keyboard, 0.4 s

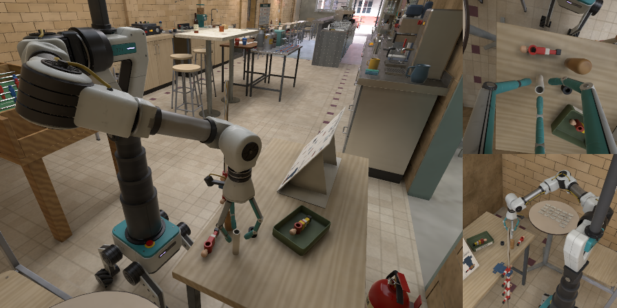R 29 578 535, 0 100 0, 72 0 70, 44, tips 0 -28 199, 24 14 199, -25 14 199. Base. Camera 661, 1 50 86, 100 -2 0

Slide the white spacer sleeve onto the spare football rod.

> d1 f39 s1
